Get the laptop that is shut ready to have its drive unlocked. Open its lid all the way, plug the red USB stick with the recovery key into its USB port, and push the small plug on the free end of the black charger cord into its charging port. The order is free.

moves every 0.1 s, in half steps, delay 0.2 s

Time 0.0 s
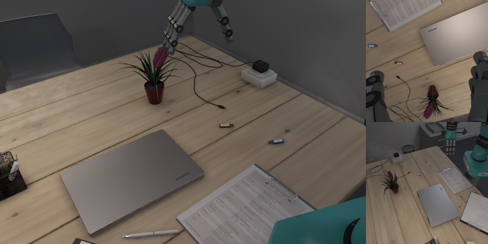C538 R510561393500600500404500472106t500436622i519562623m500562623r481562623

hold
Ri500502499r500502499
Ri500509496r500509496
Ri500512494r500512494
Ri500519488r500519488
Ri500515490r500515490
Ri500511492r500511492
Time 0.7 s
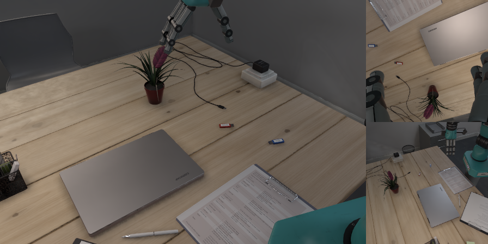C538 R510561393500600500404500472106t500436622i519574617m500562623r481574617

Ri500506495r500506495
hold
hold
R497508497501504502500t500504500m500496500
R493522494502510506500t500507500m500493500
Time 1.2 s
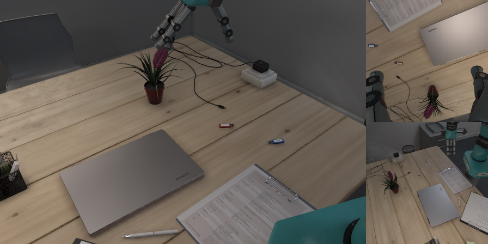C538 R510561393500600500404500472106t500436622i519585609m500562623r481585609

R489540489504516509500t500510500m500491500
R485556484505524513500t500511499m500490499
R479568480505528518500t500509499m500490499
R479574478505530518500t500508499m500489498
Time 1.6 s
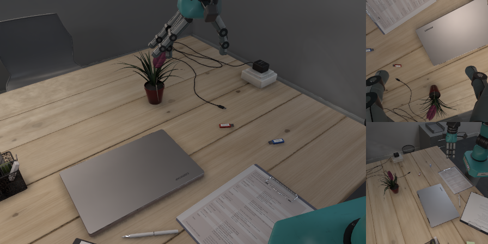C538 R508570391494600503401495484091t500446622i519585609m500552624r481585609

R479576478507532517500t500506500m500489495
R479576478507532519500t500506499m500489491
R479576478505532519500t500506497m500490488
R477574479505532519500t500508494m500490491
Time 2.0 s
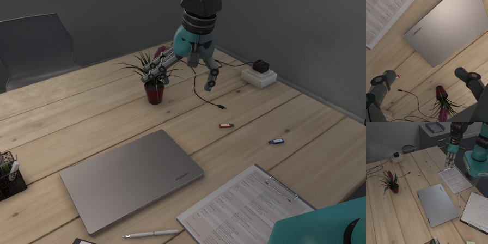C538 R502588385481598511402480510066t500455622i519585609m500535616r481585609

R476576477507532519500t500509491m500490495
R478576476507532519500t500509489m500490498
R479576478507532519500t500510490m500494499
R477576479507532517500t500508494m500495500
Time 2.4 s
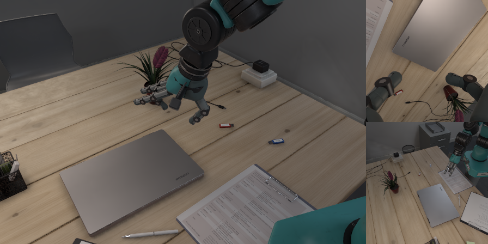C538 R498603381473594521410468529045t500465614i519585609m500525610r481585609

R476576477507532517500t500507498m500495500
R476576477507532519500t500506500
R477576479505532519500t500507501
R477578479505532519500t500506501
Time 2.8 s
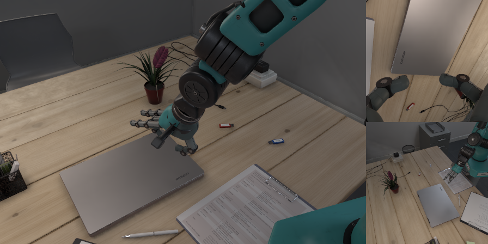C538 R493620377467589533425455547031t500473607i519585609m500519609r481585609

R478580476507532519500t500504500
R476578477507532517500t500504500
R478576483506528515500t500500499i500501499m500497499r500501499
R483574489505522513500t500503498i500499501m500492497r500499501
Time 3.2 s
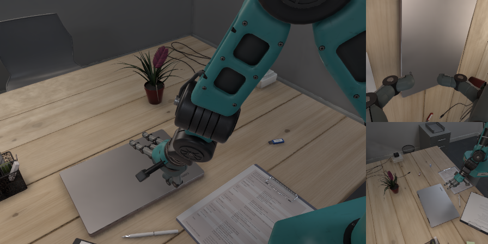C538 R488637372465582545445443561024t500479608i519585609m500518609r481585609

R488566496503514507500t500500499i500501499m500499500r500501499
R491554504t500501500m500503501
R494544507t500501501
R496536506i500502498r500502498
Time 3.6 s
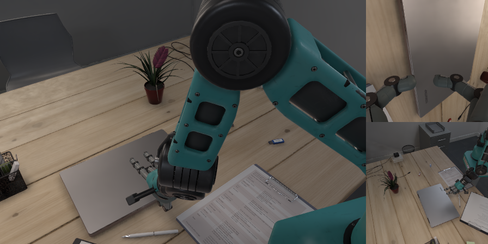C538 R485652371466579551455439565021t500480607i519585610m500516609r481585610

R497524503m500501500
R499510503
hold
hold
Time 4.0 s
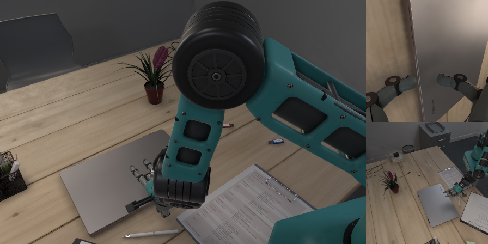C538 R484657372466579551455439565022t500481608i519585610m500518609r481585610

R500502500
R500516504
R497530508
R494532511
R494530513
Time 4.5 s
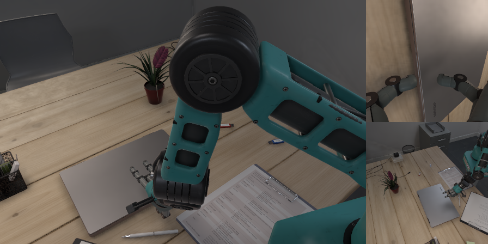C538 R483661373466579551455439565022t500481608i519585610m500518609r481585610

R494518511
R495506508
R494504511501500502500
R494504511t500498501
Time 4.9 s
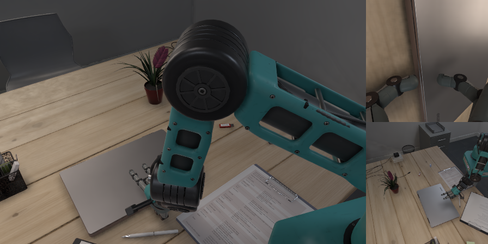C538 R482663375466579550455439565020t500482607i519585610m500518609r481585610

R497502508
R496500506
Rt500499502
R496502506
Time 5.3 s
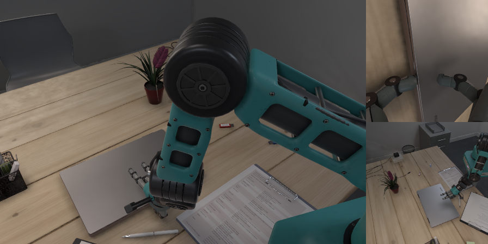C538 R482663376465579550455439565022t500480607i519585610m500518609r481585610

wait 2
R496502506
R496500506t500500503
Rt500501503
hold
R496502506
Rt500502502
Rt500503502
Rt500503501
R496500506
R496500506
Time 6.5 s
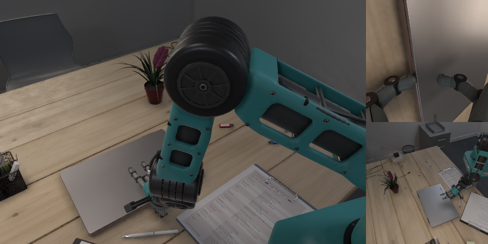C538 R482663376465579550455439565023t500480609i519585610m500518609r481585610

hold
Rt500503500
hold
Rt500502499
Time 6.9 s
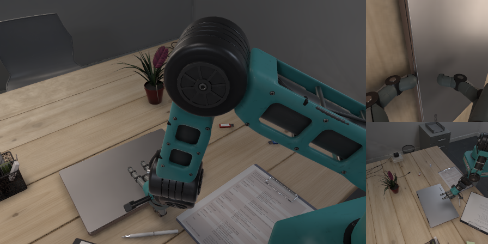C538 R481663377465579550455439565022t500481609i519585610m500518609r481585610

Rt500502499
hold
Rt500502499
R499498503
Rt500501498
R499498503
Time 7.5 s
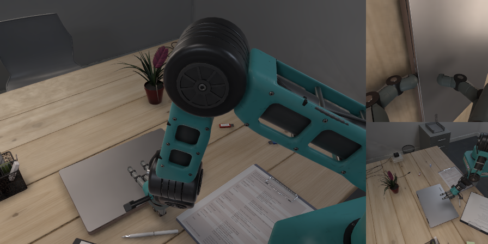C538 R481663377465579551455439565021t500482609i519585610m500518609r481585610

hold
hold
R498498501t500501499
R498496501
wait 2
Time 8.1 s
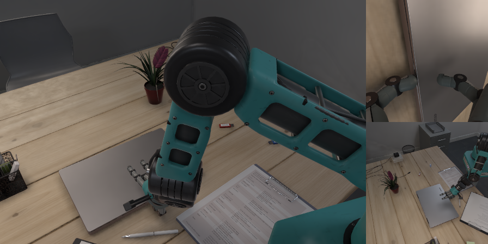C538 R481663377465579551455438565022t500481608i519585610m500518609r481585610

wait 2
R499498503
Rt500502499
hold
Rt500503499
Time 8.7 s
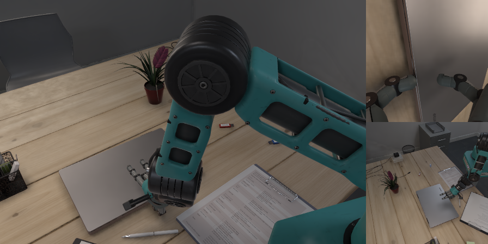C538 R481662377465579551455438565023t500480608i519585610m500518609r481585610

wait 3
R499498503
Rt500504500
hold
hold
R499502503
R499504503
R499506503t500504499
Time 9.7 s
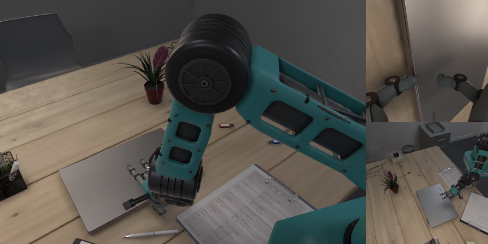C538 R481662377465579551455439565022t500481608i519585609m500518609r481585609

hold
R497504503
hold
hold
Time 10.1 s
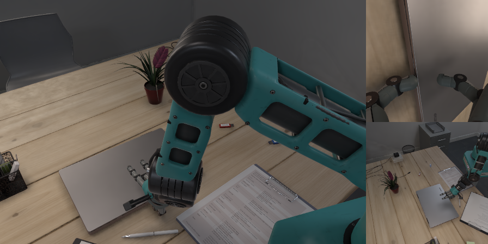C538 R481663377465579551455439565020t500482607i519585609m500518609r481585609

R501502502
R502502499t500501501
R500502500
R499502503t500500501
R497502503t500499501
R496502506
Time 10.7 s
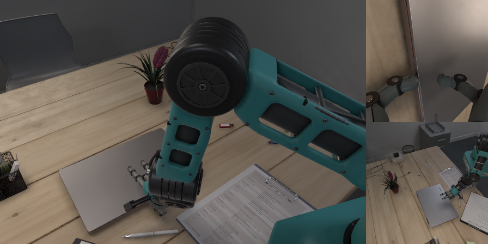C538 R481663377465579551455438565020t500483607i519585609m500518609r481585609

hold
Rt500500501
hold
Rt500500502
hold
R497500503
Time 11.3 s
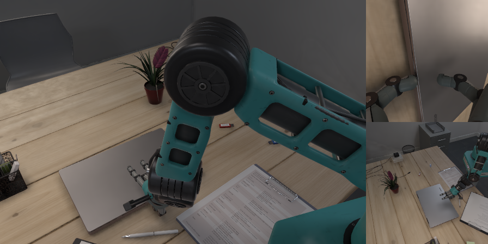C538 R481663377465579551455439565021t500481608i519585609m500518609r481585609

hold
Rt500500501
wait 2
R498500505
R498498505
hold
Rt500502500
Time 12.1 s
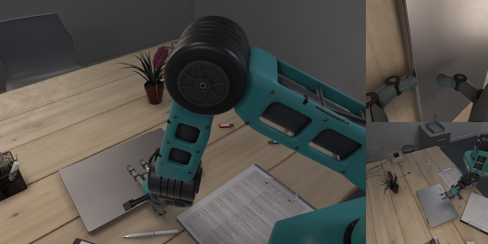C538 R481662377465579551455439565023t500480608i519585609m500518609r481585609

hold
hold
R498500505t500503499
hold
R498498505t500504499
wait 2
Rt500505498
R498496505
Rt500506498
hold
Rt500507497
hold
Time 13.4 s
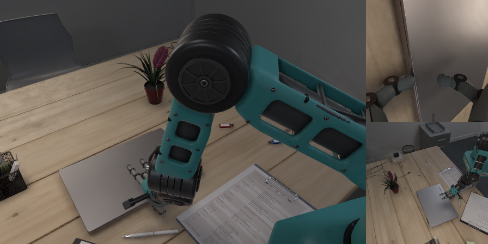C538 R481662378465579550455439565024t500479609i519585609m500518609r481585609

Rt500508496
hold
R498496505t500509496
hold
Rt500509495
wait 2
R496494501t500509494
R496492501
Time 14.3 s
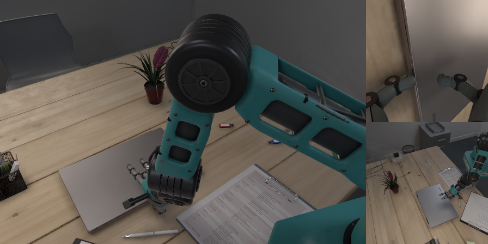C538 R481662378465579551455439565023t500480609i519585609m500518609r481585609

hold
hold
Rt500509493
hold
R499494503
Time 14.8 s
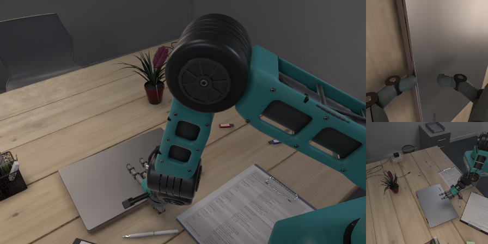C538 R480662378465579551455439565022t500481608i519585609m500518609r481585609

R499494503498500505500
R499494503493500509500
R501494504489500515500
R501496504485500523500
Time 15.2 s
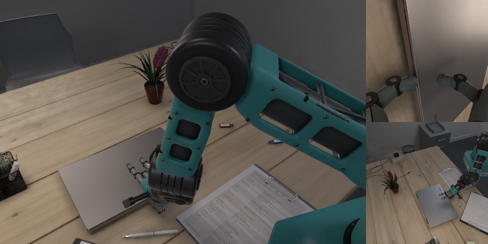C538 R480662378462579548458439567021t500482607i519585609m500518609r481585609

R502496506482500526500
R502494506482500526500
R502494506482500526500t500507495
R501496504480500527500
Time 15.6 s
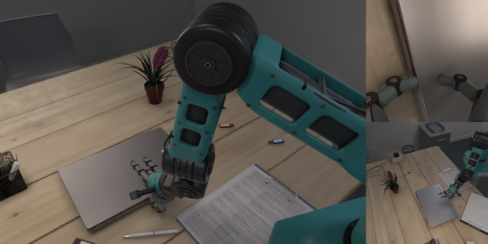C538 R481662379449576540468440573021t500482607i519585609m500518609r481585609

R501496504480500527500
R501498504480500527500
R501498504481500529500
R502496506483500528500
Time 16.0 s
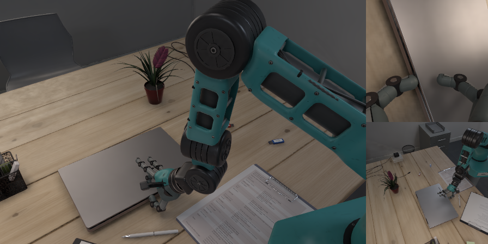C538 R481662379433569528480447582021t500482607i519585609m500518609r481585609

R500496506482500526500t500506496
R500496506483500524500
R500494506488500520500
R500494504491500514500
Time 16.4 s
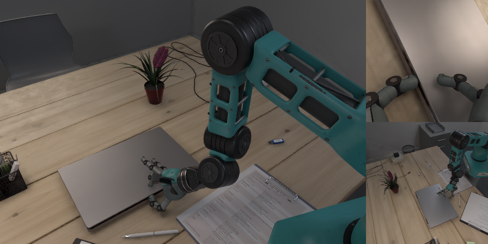C538 R481662379423560522488454588021t500482607i519585609m500518609r481585609

Rt500505496
R499496503
R499496503499500503500
Rt500505497
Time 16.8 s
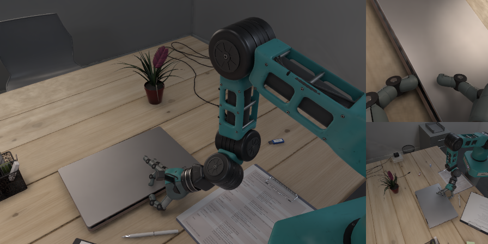C538 R481662380420557520491456589021t500482607i519585609m500518609r481585609

hold
R500494500500500500500
R499496498504500494500t500505497
R499498496509500486500
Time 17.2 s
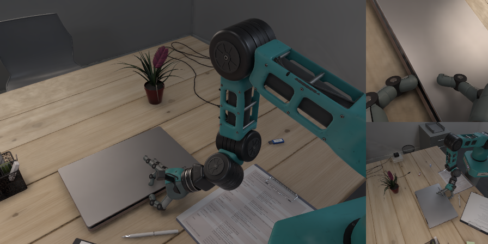C538 R481662380420556520491456589021t500481607i519585609m500518609r481585609

R498498494514500475500
R497496493519500467500t500504497
R501480487525500460500
R509464486529500459500
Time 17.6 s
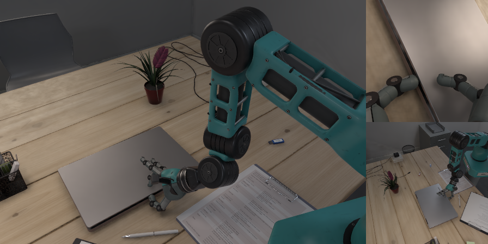C538 R480662379432568527480447583019t500484606i519585609m500518609r481585609

R514462508528488468500t500498501
R514468535524474478500t500496502
R518484553518462485500t500496503
R519494559512452493500
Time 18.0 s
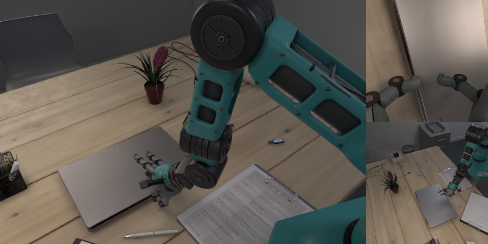C538 R483655382442575533458439567019t500483606i519585609m500518609r481585609

R518498564510450498500
R517498566510448498500
R518498564508448499500
R519498566508448499500
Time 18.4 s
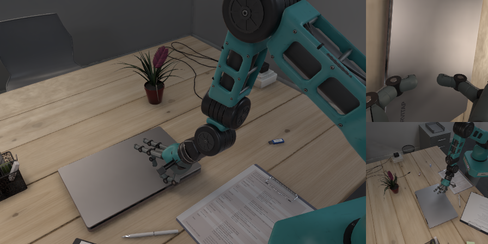C538 R486654394436575518438436546021t500481608i519585609m500518609r481585609

R519496566510448498500
R519498566510448498500
R518498564508450499500
R516498563508450499500
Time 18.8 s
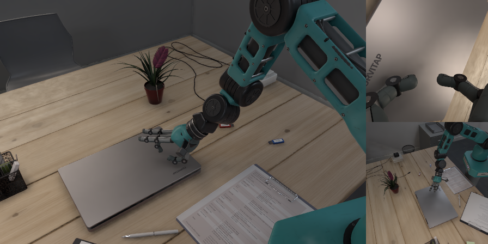C538 R490654408434575497425435514021t500481608i519585609m500518609r481585609

R516498564510450498500
R518500564510450498500
R518500562510450498500
R514502559507452497500
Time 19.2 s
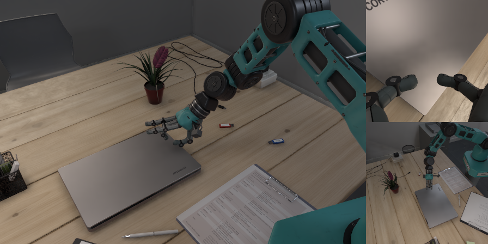C538 R495653424441577476427436476021t500481608i519585609m500518609r481585609

R509516546506462498500
R505532530506474498500
R499536513
R494532502501496502500
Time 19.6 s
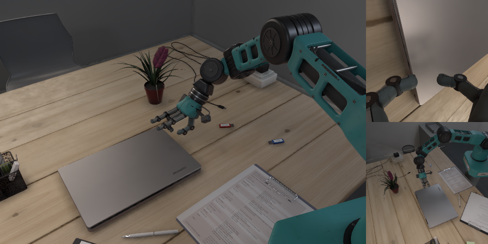C538 R497658432450579465434439456021t500481608i519585609m500518609r481585609

R495520498
hold
hold
hold
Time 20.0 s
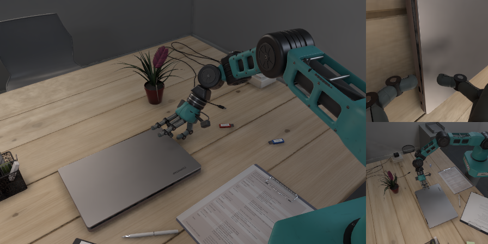C538 R496661432449579465435438455021t500481608i519585609m500518609r481585609

R496504495
R491508488
R489508489
R491502493
R494500496
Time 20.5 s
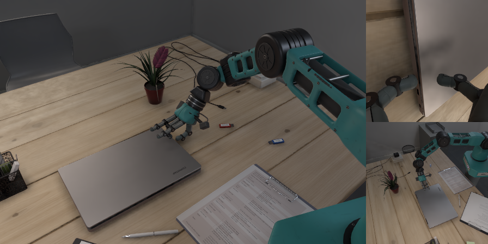C538 R494663430449579465435438455021t500481608i519585609m500518609r481585609

R497498497
hold
hold
hold
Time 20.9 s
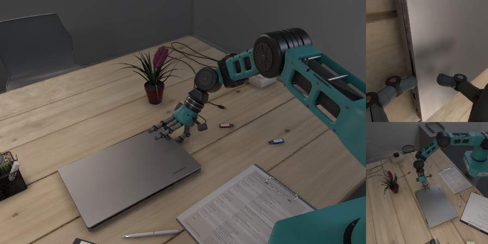C538 R494662430449579465435438455022t500480608i519585609m500518609r481585609

R497498499
hold
R497498499t500501499
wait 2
Rt500502499
Rt500503499
R499498498
R499496498
Rt500504499
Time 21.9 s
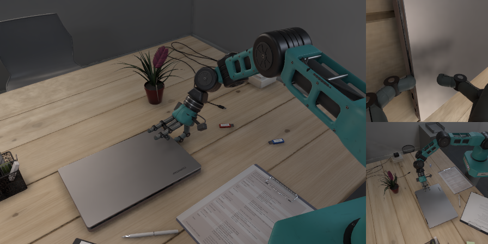C538 R493662430449579465435438455023t500479608i519585609m500518609r481585609

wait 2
R497498499t500505498
R497496499
Rt500506498
Rt500506497
Rt500507497
hold
R497498497503498501500t500508496
R497498497511500506500
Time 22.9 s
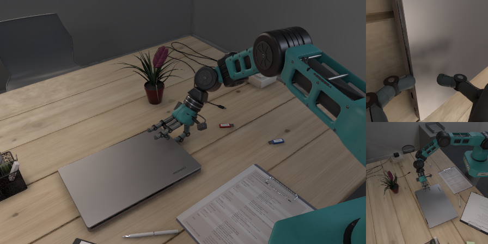C538 R494662430449579465435438456024t500479609i519585609m500518609r481585609

R496498495520500514500
R497496493526500518500t500508496
R498496494526500518500
R500496496526498518500
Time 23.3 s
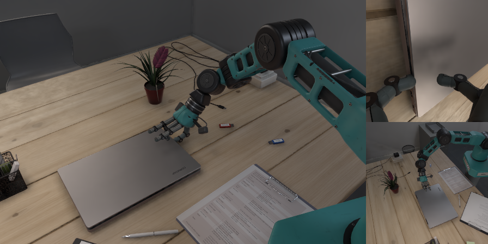C538 R493662429442578475440439448023t500479609i519585609m500518609r481585609

R500496496526500518500t500509495
R500498496527500520500t500509494
R499498496529500519500
R499496496529500519500
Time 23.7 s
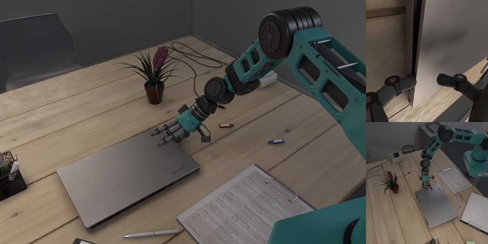C538 R493662428432572490449443435022t500481609i519585609m500518609r481585609

R499496496527500520500
R499496496527500520500t500508494
R500496496524500518500
R501496497516500513500
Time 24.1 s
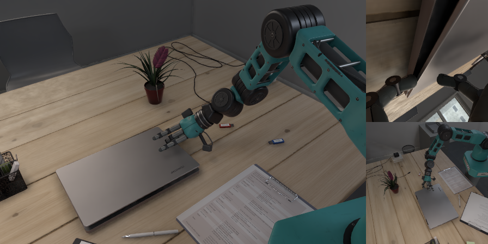C538 R493663428423564503456451425022t500481608i519585609m500518609r481585609

R500494500
Rt500507494
hold
hold
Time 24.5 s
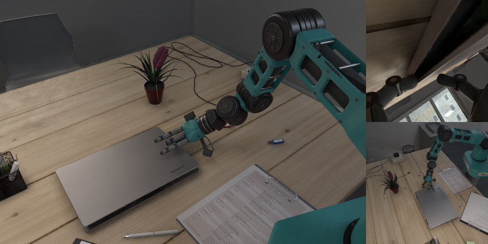C538 R493662428421561506458452423021t500482608i519585609m500518609r481585609

R498496501494500496500
R501496502485500489500t500506494
R510492509475502486500
R523492515468506484500t500505495
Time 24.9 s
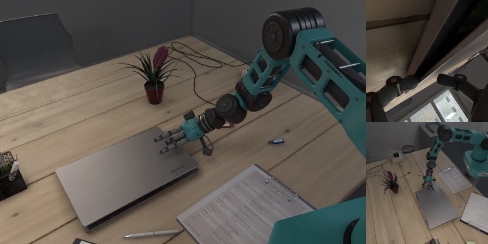C538 R493662428424565501455448427020t500482607i519585609m500518609r481585609

R530492510462516491500t500502498
R528492500459526499500t500496503
R526492496458532501500t500495504
R524492495456532502500t500495504
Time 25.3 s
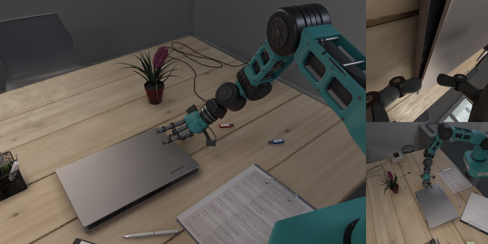C538 R499660429426567492444433452018t500485605i519585609m500518609r481585609

R526492494456532502500
R526492494456532502500
R524490495456532502500
R524492495456532502500
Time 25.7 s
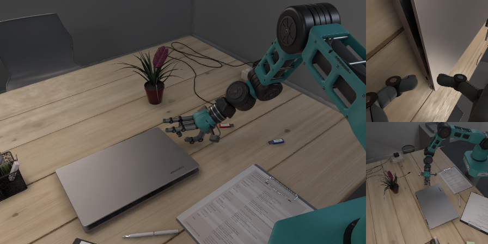C538 R504658428423563489438422492022t500481607i519585609m500518609r481585609

R524490495456532502500
R524490495456532502500
R524492495456532502500
R525492492456532502500
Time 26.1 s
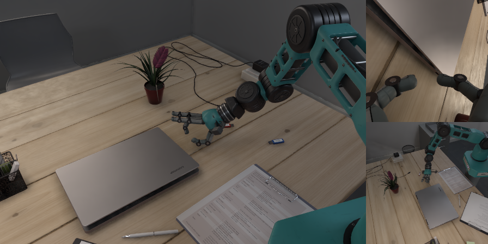C538 R510656427419558488442426533022t500481608i519585609m500518609r481585609

R524490495458532503500
R524490495458532503500
R523492493458530503500
R521492494460528503500
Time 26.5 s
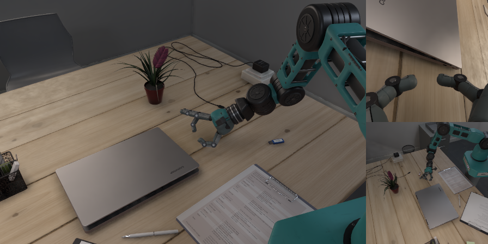C538 R514654426416553490454439564022t500481608i519585609m500518609r481585609

R516494496470522501500
R510496498481514501500
R506498498490506502500
hold
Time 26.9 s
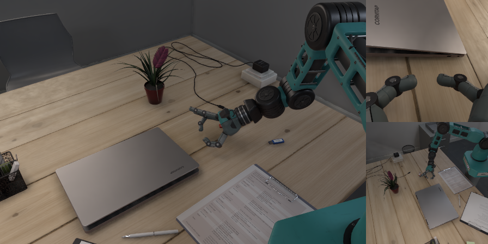C538 R518652425414550493468456584022t500481608i519585609m500518609r481585609

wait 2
Rt500498502m500502502
Rt500489511m500511510
Rt500474516m500527515
Rt500464513m500534512
